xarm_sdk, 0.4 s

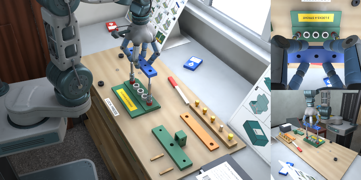R 485 56 201, -1 0 -100, 57 82 0, 50, tips 0 -34 156, 34 0 156, 0 35 157, -35 0 157. Base. Camera 217 -793 826, 21 72 -66, 96 -29 -2
arm.set_servo_cartesian([485.2, 56.2, 201.3, -179.9, -0.3, 145.3])
arm.set_gripper_position(263)
arm.move_thumb(0.0, -34.0, 156.4)
arm.move_index(34.2, 0.0, 156.5)
arm.move_middle(0.0, 34.7, 156.7)
arm.move_ring(-34.6, 0.0, 156.9)
base.move(0.0, 0.0, 0.0)

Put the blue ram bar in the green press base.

arm.set_servo_cartesian([484.8, 55.9, 196.0, -179.9, -0.3, 145.2])
arm.set_gripper_position(184)
arm.move_thumb(0.0, -15.5, 149.0)
arm.move_index(7.5, 0.0, 144.2)
arm.move_middle(0.0, 5.9, 143.3)
arm.move_ring(-4.7, 0.0, 143.3)
